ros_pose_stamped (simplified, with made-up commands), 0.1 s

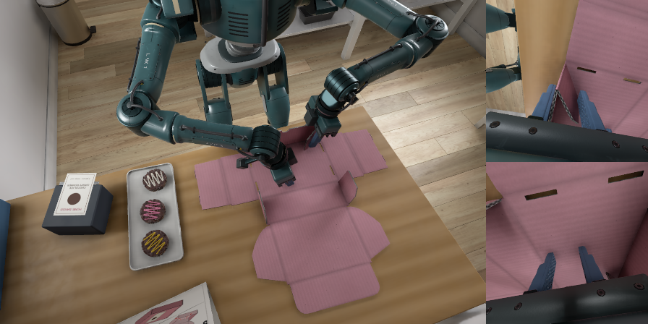R 486 -34 18, 1 37 -93, -100 2 -1, 39. L 398 73 36, -2 -15 -99, 100 -6 -1, 37. Base. Camera 796 -254 724, -48 14 -87, 29 96 -1
right_pose: {position: {x: 0.4862, y: -0.0342, z: 0.0176}, orientation: {x: -0.689, y: 0.700, z: 0.128, w: 0.136}}
right_gripper: {position: 0.0389}
left_pose: {position: {x: 0.3982, y: 0.0725, z: 0.0359}, orientation: {x: 0.725, y: 0.684, z: -0.059, w: 0.050}}
left_gripper: {position: 0.0374}
base: {forward: 0.0000, left: 0.0000, turn_left: 0.000}

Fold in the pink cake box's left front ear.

right_pose: {position: {x: 0.4833, y: -0.0316, z: 0.0079}, orientation: {x: -0.689, y: 0.701, z: 0.129, w: 0.134}}
right_gripper: {position: 0.0397}
left_pose: {position: {x: 0.4068, y: 0.0724, z: 0.0476}, orientation: {x: 0.725, y: 0.684, z: -0.060, w: 0.050}}
left_gripper: {position: 0.0540}
